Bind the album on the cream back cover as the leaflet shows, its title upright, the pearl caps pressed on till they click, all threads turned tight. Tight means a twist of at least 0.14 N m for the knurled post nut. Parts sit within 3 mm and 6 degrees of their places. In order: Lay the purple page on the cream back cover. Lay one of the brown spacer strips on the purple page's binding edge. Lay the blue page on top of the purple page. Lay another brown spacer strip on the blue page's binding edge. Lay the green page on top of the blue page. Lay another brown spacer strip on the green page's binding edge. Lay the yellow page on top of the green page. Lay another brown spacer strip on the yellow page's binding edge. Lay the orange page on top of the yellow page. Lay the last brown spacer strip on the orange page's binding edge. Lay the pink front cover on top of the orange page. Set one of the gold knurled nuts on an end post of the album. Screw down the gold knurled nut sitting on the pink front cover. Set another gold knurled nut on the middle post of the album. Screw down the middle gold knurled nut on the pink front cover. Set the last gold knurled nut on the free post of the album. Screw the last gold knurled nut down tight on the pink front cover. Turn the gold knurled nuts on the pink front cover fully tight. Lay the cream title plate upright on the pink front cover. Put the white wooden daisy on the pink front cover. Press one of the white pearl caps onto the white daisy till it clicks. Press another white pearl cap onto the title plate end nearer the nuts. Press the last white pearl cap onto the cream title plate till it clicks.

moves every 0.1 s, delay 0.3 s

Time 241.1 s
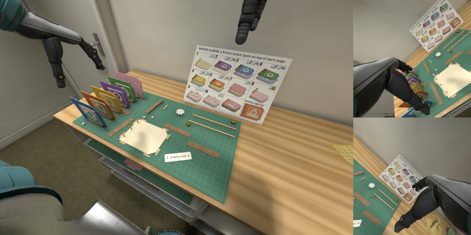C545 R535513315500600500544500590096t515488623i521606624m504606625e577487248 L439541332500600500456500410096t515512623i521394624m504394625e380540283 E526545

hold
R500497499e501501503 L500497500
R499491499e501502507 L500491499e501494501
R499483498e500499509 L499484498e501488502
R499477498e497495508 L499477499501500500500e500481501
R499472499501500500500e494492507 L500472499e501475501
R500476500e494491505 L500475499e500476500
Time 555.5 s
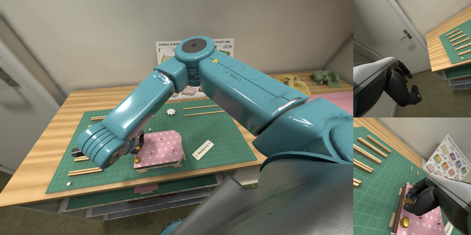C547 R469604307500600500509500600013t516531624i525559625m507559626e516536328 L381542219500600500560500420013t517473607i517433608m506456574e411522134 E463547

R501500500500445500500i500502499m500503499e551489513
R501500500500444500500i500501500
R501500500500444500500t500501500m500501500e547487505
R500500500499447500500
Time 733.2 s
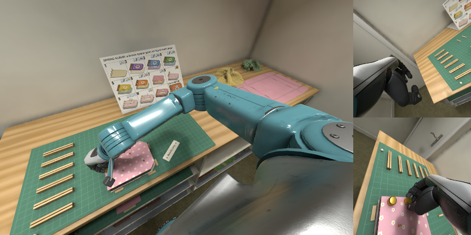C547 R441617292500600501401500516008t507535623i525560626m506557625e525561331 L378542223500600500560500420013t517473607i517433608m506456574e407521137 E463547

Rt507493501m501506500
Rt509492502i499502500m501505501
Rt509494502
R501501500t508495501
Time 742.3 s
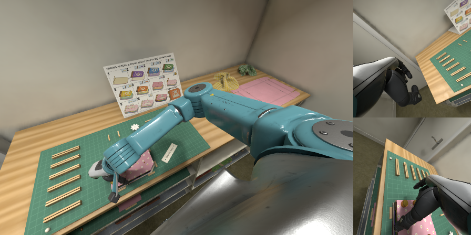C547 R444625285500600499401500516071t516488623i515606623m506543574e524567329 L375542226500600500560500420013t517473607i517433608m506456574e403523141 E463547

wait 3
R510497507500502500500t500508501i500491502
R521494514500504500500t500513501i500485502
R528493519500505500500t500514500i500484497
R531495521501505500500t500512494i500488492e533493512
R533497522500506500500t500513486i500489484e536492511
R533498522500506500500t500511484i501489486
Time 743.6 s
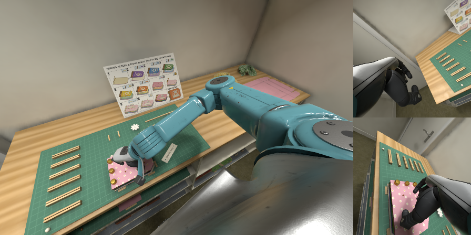C547 R462622297499600500404500527032t516513612i516578610m506543574e544564336 L375543226500600500560500420013t517473607i517433608m506456574e403523141 E463547

R533501522500506499500e539490498
R532504522500506499500t500502500i500498500e537490496
R528510520500506500500t500499500i500499500e533494493
R525517516500504500500i500499500
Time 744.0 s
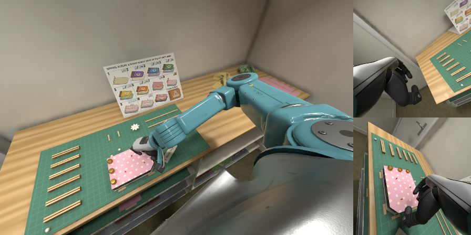C547 R476622307500600500406500535024t516519607i517572607m506543574e561562336 L375543226500600500560500420013t517473607i517433608m506456574e403523141 E463547

R519518512501503500500t500504499i501495499m500500498
R514517510t500501500i500499500m501500500
R512517508500502499500t500501500i500502500m500500501
R511517508
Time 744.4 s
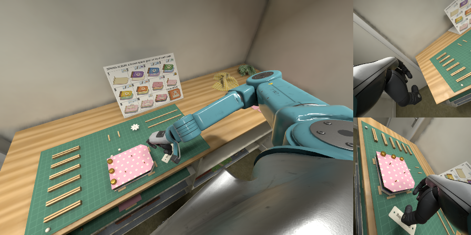C547 R488626315500600500409500542021t517521606i517571607m506543574e576560334 L375543226500600500560500420013t517473607i517433608m506456574e403523141 E463547

R511516507500501500500
R510514507500501500500
R506508504
R502503501
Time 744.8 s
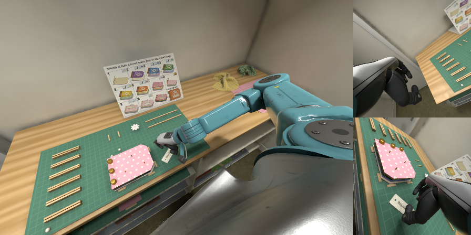C547 R494634319501600500411500545020t517522606i517571607m506543574e581561331 L375543226500600500560500420013t517473607i517433608m506456574e403523141 E463547

hold
hold
hold
R499507500
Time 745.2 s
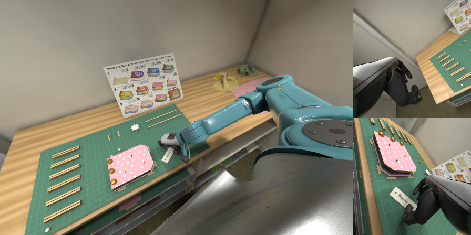C547 R497638321501600500411500546020t516522606i517571607m506543574e583562330 L375543226500600500560500420013t517473607i517433608m506456574e403523141 E463547

R499515500
R500515500
R500511500
R500506500
hold
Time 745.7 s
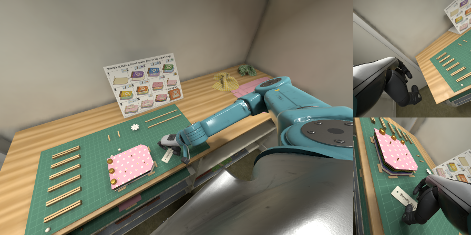C547 R496641321501600500411500546020t516522606i517571607m506543574e582564330 L375543226500600500560500420013t517473607i517433608m506456574e403523141 E463547

hold
Rt501505500i500496501
hold
hold
Ri500495500
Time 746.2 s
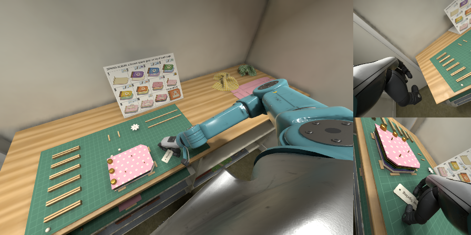C547 R496643321500600500411500546020t516522606i517571607m506543574e582565330 L375543226500600500560500420013t517473607i517433608m506456574e403523141 E463547

Rt500497500i500499500
Rt500501499i501496499m500500498
Rt500503498i501495498m500500497
Rt500504499m500500497
Rt500505499i501494499m500500497
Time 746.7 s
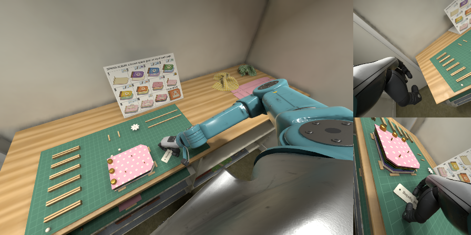C547 R496643321500600500411500546015t517526606i517568608m506543574e582565330 L375543226500600500560500420013t517473607i517433608m506456574e403523141 E463547

Rt500506498i501493498m500500497
R501499499m500500497
R501494499t500507498i501492498m500500497
R500488500t500508497i501491497m501500497
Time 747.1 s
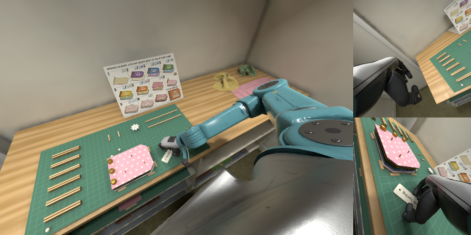C547 R496643321500600500411500546015t517526606i517568607m506543570e582565330 L375543226500600500560500420013t517473607i517433608m506456574e403523141 E463547

R499483500e502490503
R497476499500494500500t501510497i502490496m500500497e503484504
R494467497500484500500e504477505
R490468493500475500500e500476506
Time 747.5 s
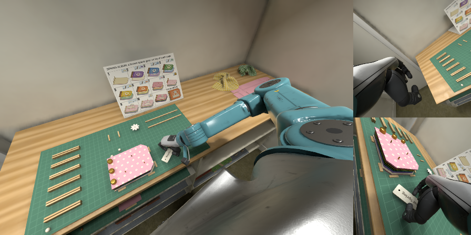C547 R496640321500600500411500546015t517526607i517567608m506543566e583564330 L375543226500600500560500420013t517473607i517433608m506456574e403523141 E463547

R486480490499468500500t501510496m500501499e490478509
R482491489499464499500
R480497490500463500500
R481499489500463500500
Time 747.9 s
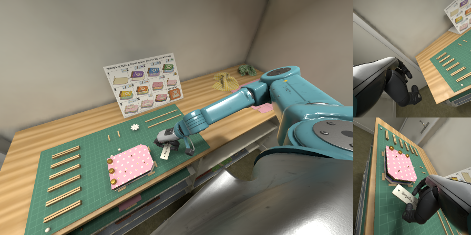C547 R493628319500600500402500520015t517526607i518567608m506544564e583555332 L375543226500600500560500420013t517473607i517433608m506456574e403523141 E463547

R482500490500464500500
R481500490500464499500
R481500489499463499500
R481500487499462500500
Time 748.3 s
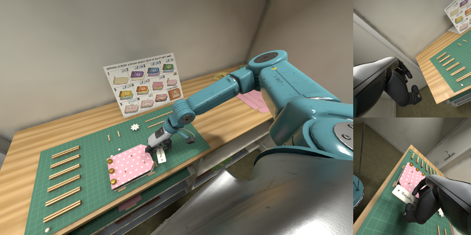C547 R485626314501600500406501467015t518526607i518567608m506544563e572547337 L375542226500600500560500420013t517473607i517433608m506456574e403523141 E463547

R481500487499462500500
R481499487499462500500
R481499487499463500500
R481500488500463500500e451507491
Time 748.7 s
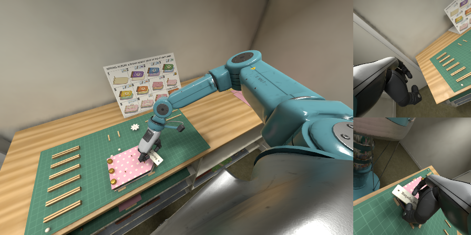C547 R477626309501600500437501423015t518526607i518567608m506544563e556548340 L375542226500600500560500420013t517473607i517433608m506456574e403523141 E463547

R481501489500463500500e448504487
R481501489500463500500e449504483
R482502488500463500500e450505478
R485506490501466500500e456506477
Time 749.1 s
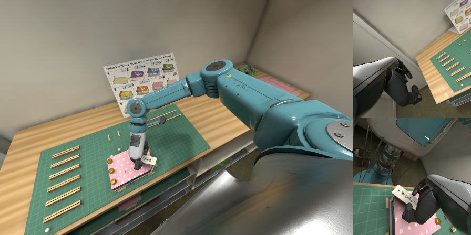C547 R469626304501600500487500401015t518526607i518567608m506544563e536553337 L375542226500600500560500420013t517473607i517433608m506456574e403523141 E463547

R489511493501474500500e466507479
R494512496501483500500
R497507499
R500502500500498500500
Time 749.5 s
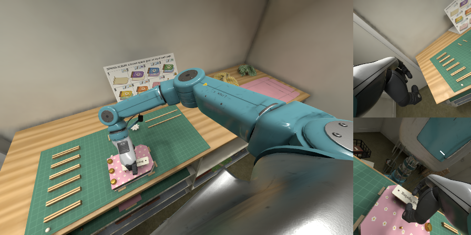C547 R462628300501600500537499407015t518526607i518567608m506544563e516556329 L375543226500600500560500420013t517473607i517433608m506456574e403523141 E463547

R500500500
hold
hold
hold
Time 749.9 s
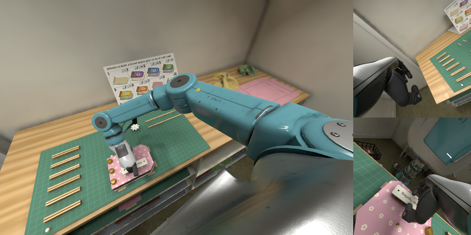C547 R461631299501600500547499412015t518526607i518567608m506544563e510558325 L375543226500600500560500420013t517473607i517433608m506456574e403523141 E463547

R499502499503501496500
R498504499506501492500
R498505499505501493500
R500506500
R501506500
R500507500500500500500
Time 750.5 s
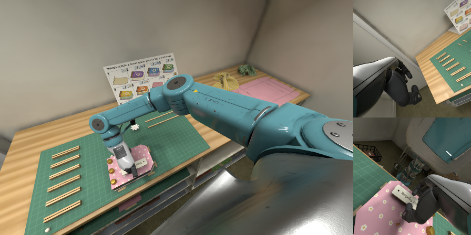C547 R461631299507600504546500411015t518526607i518567608m506544563e507558322 L375543226500600500560500420013t517473607i517433608m506456574e403523141 E463547

hold
R500501500
hold
hold
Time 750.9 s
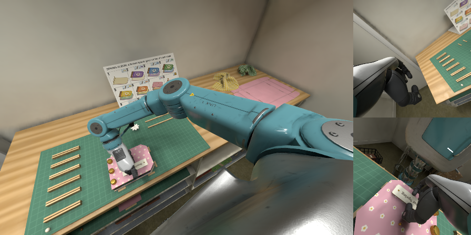C547 R461634299510599506546501411015t518526607i518567608m506544563e505560320 L375543226500600500560500420013t517473607i517433608m506456574e403523141 E463547

hold
Rt500508497i501493497m500501499
Rt500503499i500497499m500500499
Rt500499500i500501500m500499500
Rt500498500m500499501
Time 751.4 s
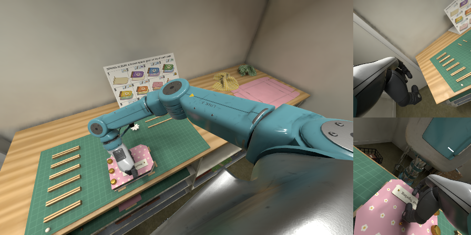C547 R461634299510599506546501411015t518526607i518567608m506544563e505560320 L375543226500600500560500420013t517473607i517433608m506456574e403523141 E463547

Rt500497500i500503500
Ri500503500m500500504
Rt499499500i499502500m500500506
Rm500499507
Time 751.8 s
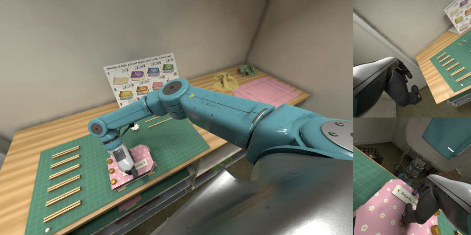C547 R461634299510599506546501411016t518525607i518567608m506544563e505560320 L375543226500600500560500420013t517473607i517433608m506456574e403523141 E463547

Rm500500506
R500497500m500500504
R500493500m500500503
R500487500
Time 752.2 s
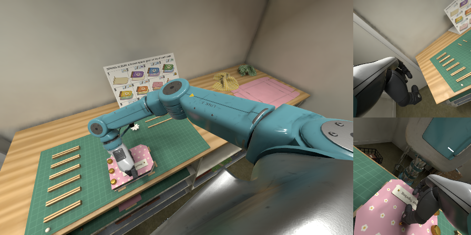C547 R461634299510599506546501411019t517523607i517570608m506543570e505560320 L375543226500600500560500420013t517473607i517433608m506456574e403523141 E463547

R500484500m500500501
R500488500
hold
hold
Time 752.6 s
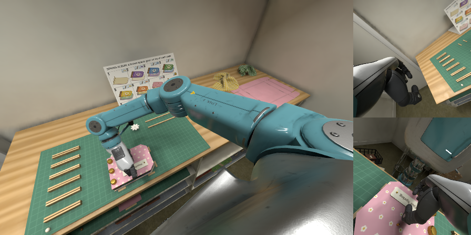C547 R461630299510599506546501411019t517523607i517570608m506543574e506558321 L375543226500600500560500420013t517473607i517433608m506456574e403523141 E463547

hold
R497499510500510500500t499496500i499506500e504497504
R495497520500522501500t499493500i499508500e513497511
R494496528500530501500t499494500e520498514
R494496530499534502500e523499516
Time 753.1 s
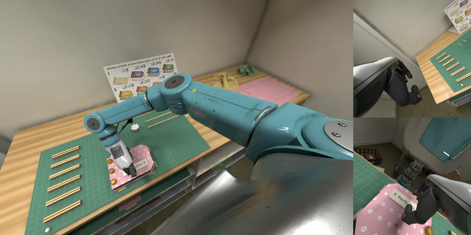C547 R461628299510599506546501411019t517523607i517570608m506543574e506557322 L375543226500600500560500420013t517473607i517433608m506456574e403523141 E463547

R493497531500536502500t500499500e525499516
R493498531501536502500e526499515
R493499530501536502500e526498513
R493500530501535502500e526497511
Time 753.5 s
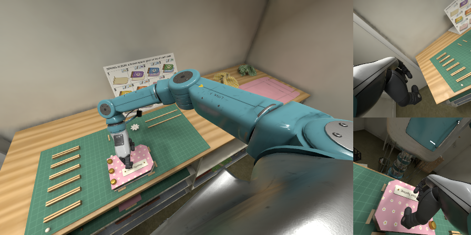C547 R458627309510599502507501400029t516516607i516578608m506543574e513555327 L375543226500600500560500420013t517473607i517433608m506456574e403523141 E463547

R494500529501535502500e525497511
R494500529501536502500e525496510
R493500529502536502500e523494508
R493500530502536502500e519492507
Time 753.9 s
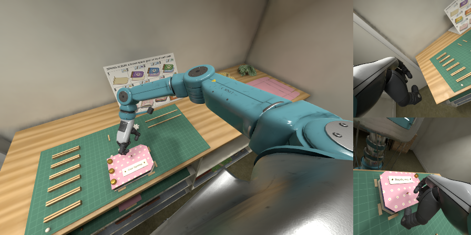C547 R455626322508600498455502410030t516516607i516578608m506543574e524555333 L375543226500600500560500420013t517473607i517433608m506456574e403523141 E463547

R494500529502535502500e515489506
R494501529501535502500e510486504
R493504531502536502500e502484502
R492509531502535502500e492485500
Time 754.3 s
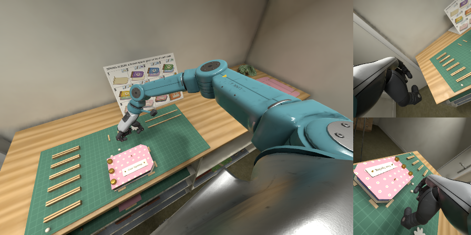C547 R452626335504600497416502446030t516516607i516578608m506543574e533552337 L375543226500600500560500420013t517473607i517433608m506456574e403523141 E463547

R492514528502530501500
R494517526501524501500e484496495
R495517523501519500500e485504494
R496515518501515500500e486507495
